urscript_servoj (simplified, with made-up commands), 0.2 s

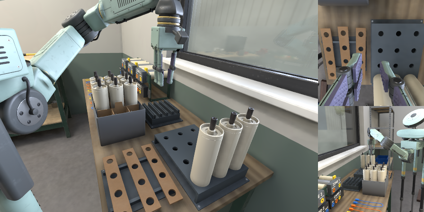R joints -8 118 65 104 56 105 34, 468 -324 269, 0 1 -100, 63 -77 -1, 28. Torso joints 605. Base. Camera -2 -407 403, 88 18 -44, 22 -97 5
servoj([-0.1372, 2.0613, 1.1355, 1.8107, 0.9709, 1.8339, 0.5936])
rq_move(196)
set_torso([0.605])
set_base([0.000, 0.000, 0.0000])

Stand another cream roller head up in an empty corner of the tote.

servoj([0.0135, 2.0559, 1.1617, 1.7645, 0.9960, 1.8350, 0.4981])
set_base([0.000, 0.000, 0.0001])
